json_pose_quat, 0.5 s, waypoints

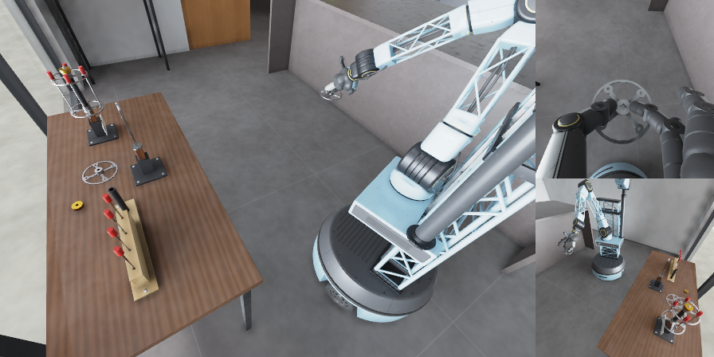R 603 -212 812, 57 -31 -76, -40 -91 7, 20, tips 0 -25 176, 30 94 176, 0 18 176, -30 95 176. Base. Camera 53 849 1422, 44 -49 -75, -71 -70 5
{"arm": {"position": [0.603, -0.212, 0.812], "rotation": [0.102, 0.920, -0.182, 0.332], "gripper": 0.020, "thumb": [0.000, -0.025, 0.176], "index": [0.030, 0.094, 0.176], "middle": [0.000, 0.018, 0.176], "ring": [-0.030, 0.095, 0.176]}, "base": [0.000, 0.000, 0.000]}

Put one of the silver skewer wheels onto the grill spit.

{"arm": {"position": [0.603, -0.212, 0.933], "gripper": 0.005, "thumb": [0.000, -0.010, 0.170], "middle": [0.000, -0.005, 0.166], "ring": [-0.030, 0.094, 0.176]}}
